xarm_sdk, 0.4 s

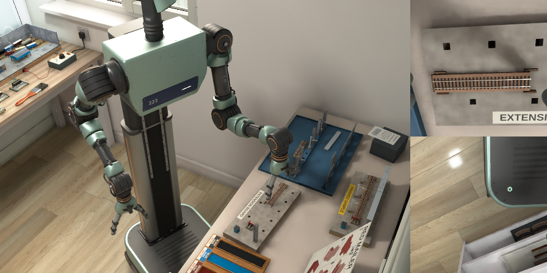R 99 -241 670, 0 0 -100, -1 100 0, 126, tips 0 -75 146, 12 74 147, -12 74 147. L 440 253 861, 2 6 -100, 22 -97 -6, 122, tips 0 70 146, 12 -69 147, -12 -70 147. Base. Camera 1314 -651 2139, -64 42 -64, 58 82 -4
right.set_servo_cartesian([99.0, -241.1, 669.9, -179.9, -0.2, -179.5])
right.set_gripper_position(850)
right.move_thumb(0.0, -74.9, 145.6)
right.move_index(11.5, 73.6, 146.7)
right.move_middle(-11.5, 73.6, 146.7)
left.set_servo_cartesian([440.3, 252.8, 860.6, -176.7, -1.6, 12.8])
left.set_gripper_position(825)
left.move_thumb(0.0, 70.0, 146.1)
left.move_index(11.5, -69.3, 147.2)
left.move_middle(-11.5, -69.5, 147.2)
base.move(0.0, 0.0, 0.0)

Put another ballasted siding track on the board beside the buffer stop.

right.set_servo_cartesian([99.0, -241.0, 669.9, -179.8, -0.2, -179.5])
left.set_servo_cartesian([440.8, 252.9, 874.3, -176.8, -1.6, 12.8])
left.set_gripper_position(620)
left.move_thumb(0.0, 56.5, 145.6)
left.move_index(11.5, -50.6, 146.7)
left.move_middle(-11.5, -50.8, 146.7)
base.move(0.0, -0.1, 0.0)
